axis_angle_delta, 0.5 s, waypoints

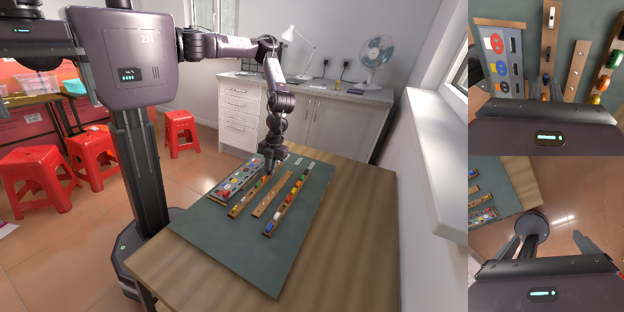R 373 -239 423, 0 0 -100, 0 -100 0, 110. L 403 361 48, 0 -1 -100, 97 26 -1, 15. Base. Camera 841 -242 536, -64 58 -50, 66 75 3

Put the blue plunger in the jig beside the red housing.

right position: 0.0 0.0 0.0
left position: -0.1 0.0 -0.2; rotation: 0.47 -0.88 0.00 0.6; gripper: 1.1
base: 0.0 0.0 0.0
